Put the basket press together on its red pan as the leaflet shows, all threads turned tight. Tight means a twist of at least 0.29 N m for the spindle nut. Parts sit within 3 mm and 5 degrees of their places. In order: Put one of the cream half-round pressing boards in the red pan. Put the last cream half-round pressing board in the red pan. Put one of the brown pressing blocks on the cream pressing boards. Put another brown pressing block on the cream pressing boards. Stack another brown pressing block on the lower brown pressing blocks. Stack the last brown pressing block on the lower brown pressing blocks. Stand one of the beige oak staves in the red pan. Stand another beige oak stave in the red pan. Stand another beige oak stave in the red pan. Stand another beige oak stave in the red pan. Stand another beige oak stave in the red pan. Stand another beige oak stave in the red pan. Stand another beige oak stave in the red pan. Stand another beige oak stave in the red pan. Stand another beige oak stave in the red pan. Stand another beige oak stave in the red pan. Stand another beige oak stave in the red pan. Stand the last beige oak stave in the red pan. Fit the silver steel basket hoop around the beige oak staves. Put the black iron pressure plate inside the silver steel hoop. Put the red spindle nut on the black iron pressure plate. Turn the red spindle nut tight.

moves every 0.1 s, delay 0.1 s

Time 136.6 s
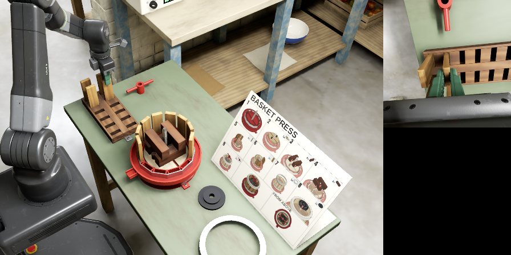C548 R416773552500600500557500418011e391643499

R500482499
R500472498
R501464497
R505455492500499500500
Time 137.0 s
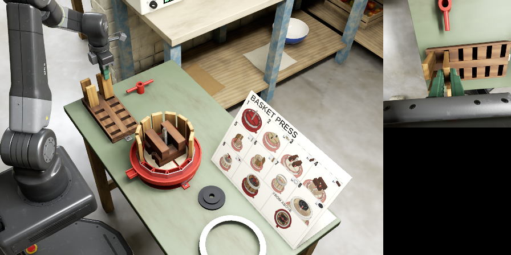C548 R416762552500600500557500418011e390638492

R511449486
R521452475500498500500
R530461465500497500500
R536471457500497500500
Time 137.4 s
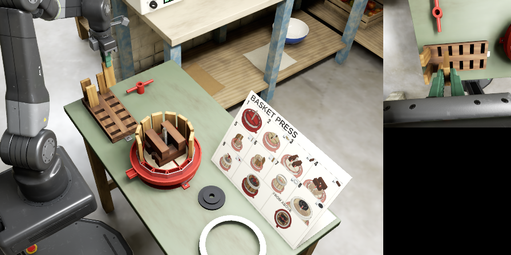C548 R423744544500600500559500419011e390631479

R538479454500496500500
R540485453500496499500
R541487453500496499500
R541487452499496499500
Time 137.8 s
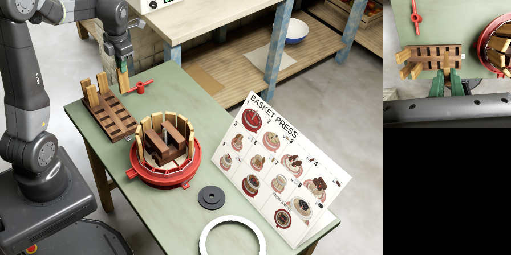C548 R442735522500600501564501423011e393626461

R541488452499496500500
R541488453499496500500
R541488453499496499500
R541488453500496499500
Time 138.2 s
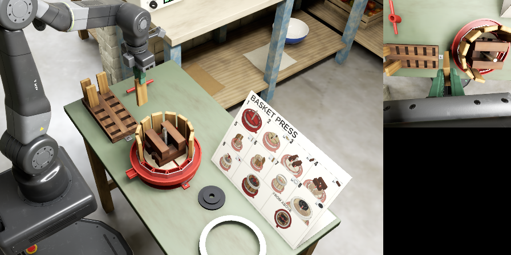C548 R459729502500600501568501427011e395625453

R541488452500496499500
R542488452499496499500
R542488453499496499500
R541490453499497500500
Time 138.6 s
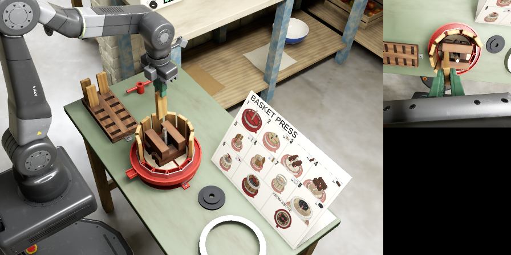C548 R477724482500600501573501431011e399625450

R541495453499497500500
R538509455499496499500
R532525461499496499500
R517542478
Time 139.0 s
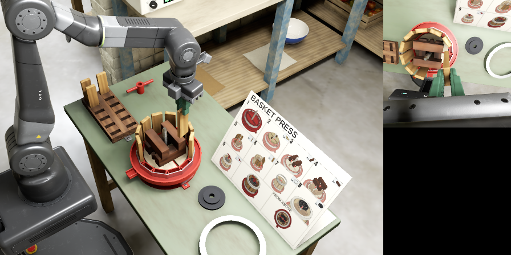C548 R493727463500600500576500435011e410628449

R503554495500499500500
R495554504
R493545506
R494532504
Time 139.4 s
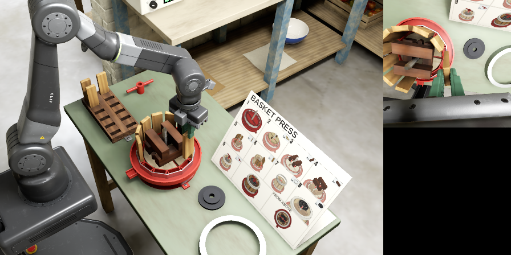C548 R493749462500600500577500436011e421632453

R496521502
R498511501
hold
hold
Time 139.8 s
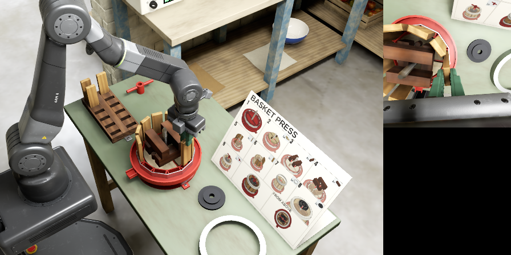C548 R492755463500600501577500436011e424633455

hold
hold
hold
R498499501
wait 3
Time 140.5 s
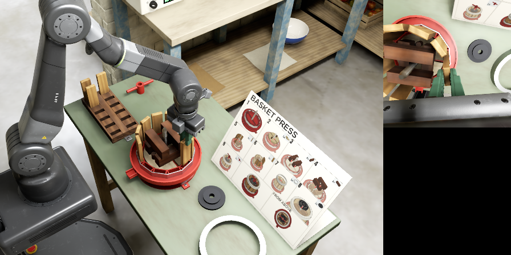C548 R492755463500600500577500436011e424633455

R499502500
R499505500499500500500
R499507499
R499507499
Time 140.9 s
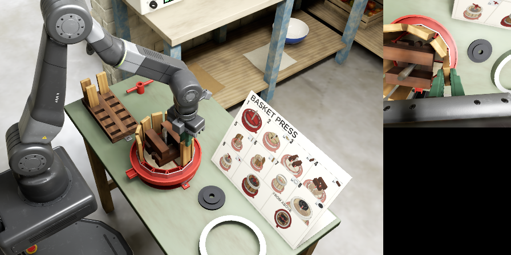C548 R492757463500600500577500436011e425634455

R499508500
R499509500
R499509500
R499509500
